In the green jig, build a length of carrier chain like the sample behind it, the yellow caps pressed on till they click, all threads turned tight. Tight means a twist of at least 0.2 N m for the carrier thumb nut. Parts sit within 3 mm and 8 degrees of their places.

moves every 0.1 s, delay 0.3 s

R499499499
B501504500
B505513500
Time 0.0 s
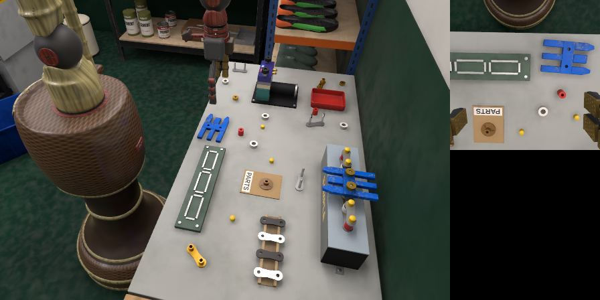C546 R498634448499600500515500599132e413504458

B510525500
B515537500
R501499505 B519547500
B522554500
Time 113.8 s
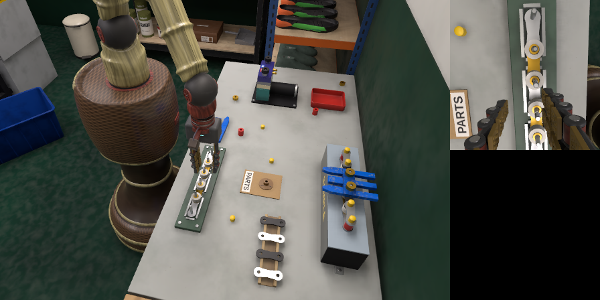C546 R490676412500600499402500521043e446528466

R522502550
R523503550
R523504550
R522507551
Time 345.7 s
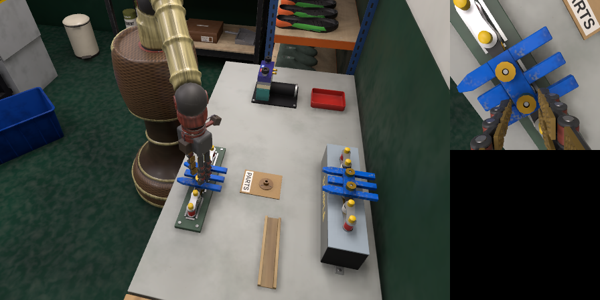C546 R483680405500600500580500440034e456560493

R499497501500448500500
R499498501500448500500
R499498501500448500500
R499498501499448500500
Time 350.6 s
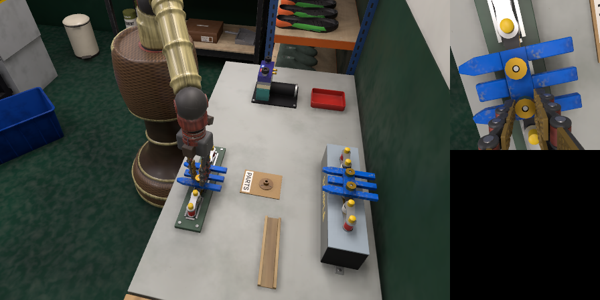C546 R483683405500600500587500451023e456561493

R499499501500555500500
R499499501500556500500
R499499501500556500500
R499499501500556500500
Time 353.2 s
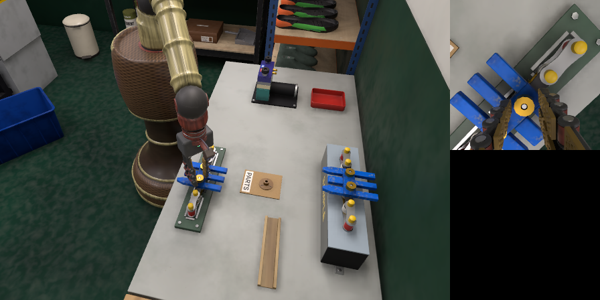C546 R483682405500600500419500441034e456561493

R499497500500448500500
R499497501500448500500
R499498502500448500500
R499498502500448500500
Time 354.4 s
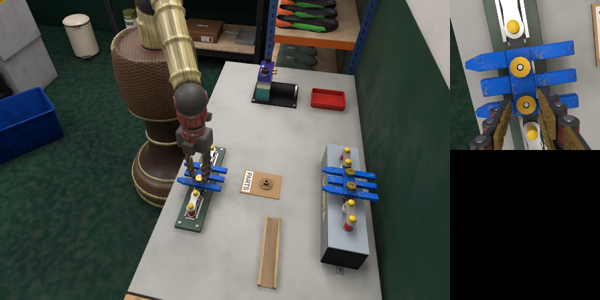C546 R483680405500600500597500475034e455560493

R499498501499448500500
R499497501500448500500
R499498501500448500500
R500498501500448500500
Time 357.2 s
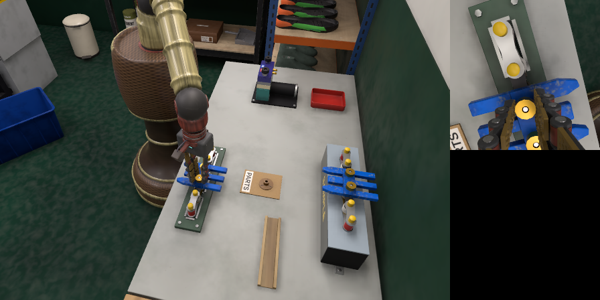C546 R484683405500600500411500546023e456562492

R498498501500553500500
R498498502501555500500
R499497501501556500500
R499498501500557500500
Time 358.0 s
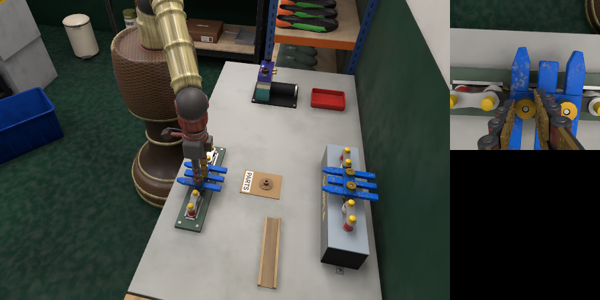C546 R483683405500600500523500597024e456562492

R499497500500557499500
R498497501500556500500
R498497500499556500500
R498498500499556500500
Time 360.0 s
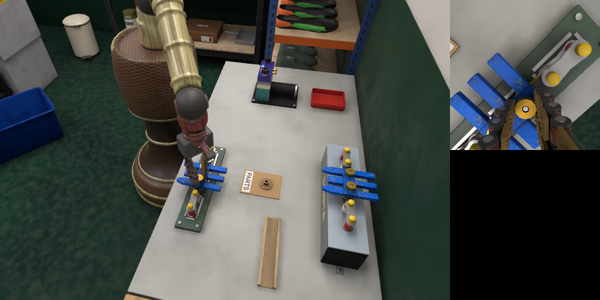C546 R484683405501600500416501447023e456562492

hold
R498498502500500500511
hold
hold
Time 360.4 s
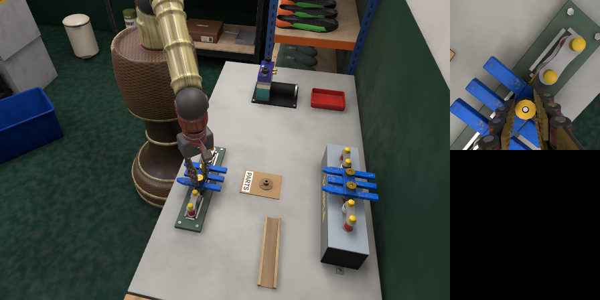C546 R484683405500600500413500451023e456562492

hold
hold
hold
hold
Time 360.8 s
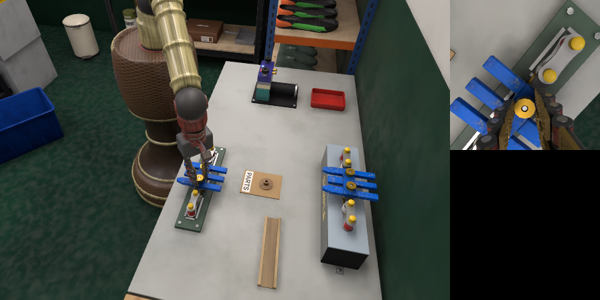C546 R483683405501600500413501451029e456562492

hold
hold
hold
hold
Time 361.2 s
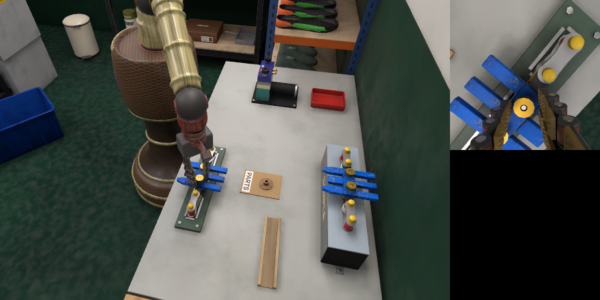C546 R483683405500600501413500451034e456562492

hold
R500497501
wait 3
R499491502
R499482502499500500540
R499467501499500500540
R499457502500500500540
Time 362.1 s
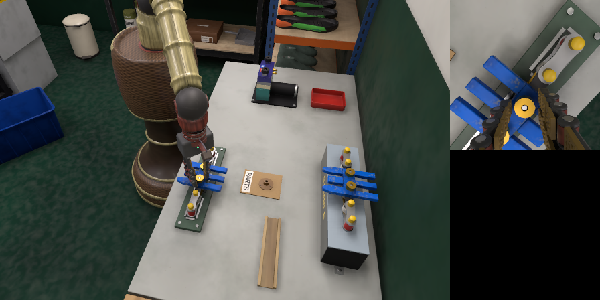C546 R483683405500600500413500451034e456562492

R499450501500500500540
R499451502501500500540
R499454501501500500540
R499460501500500500540
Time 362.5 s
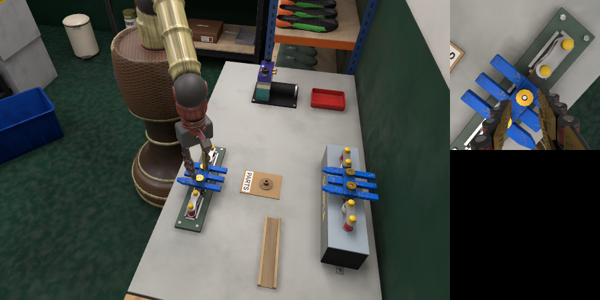C546 R483671405500600499413500451036e455555496

R499472502
R500482502
R500491501
hold
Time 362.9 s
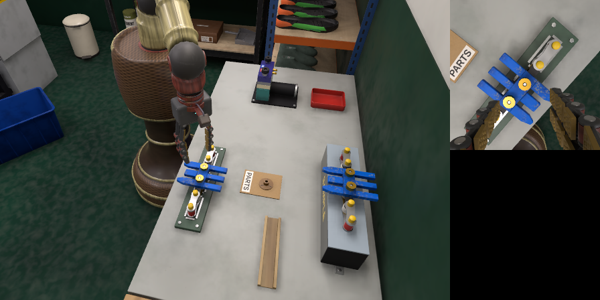C546 R483653405500600500413500451067e453547500

hold
hold
hold
hold
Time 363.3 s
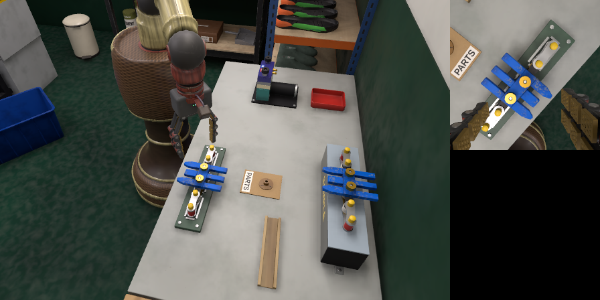C546 R484648405500600500413500451090e453546501

hold
hold
hold
hold
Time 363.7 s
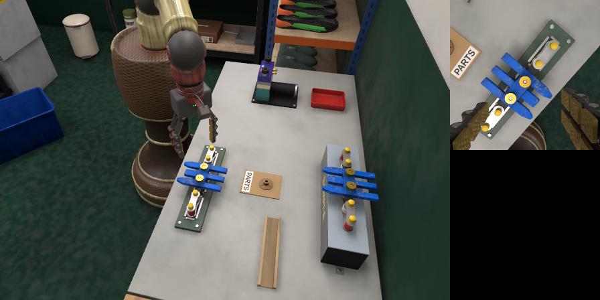C546 R483648405500600500413500451090e453546501

hold
hold
hold
hold
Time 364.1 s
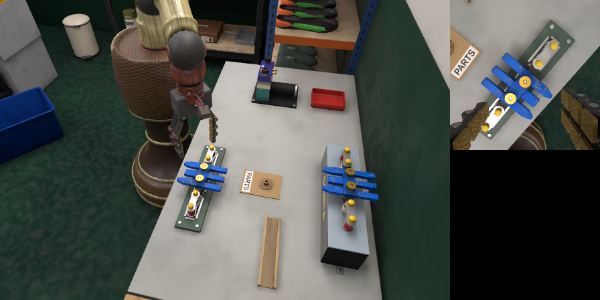C546 R484648405500600500413500451090e453546501

done
